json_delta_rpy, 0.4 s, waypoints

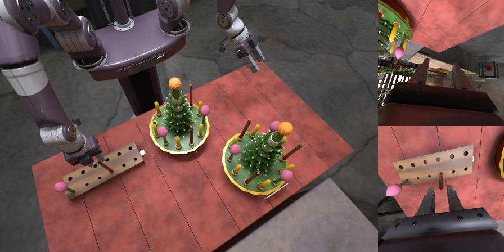R 407 -331 983, 1 0 -100, 0 100 0, 31. L 388 392 1070, 62 39 -68, -52 86 1, 56. Base. Camera 766 -149 1662, -40 23 -89, 50 86 0

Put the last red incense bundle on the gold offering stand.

{"right": {"position": {"x": 0.4, "y": 0.4, "z": -65.4}}, "left": {"position": {"x": 0.3, "y": 0.0, "z": -0.1}}, "base": {"forward": 0.1, "left": 0.1, "turn_left": 0.0}}
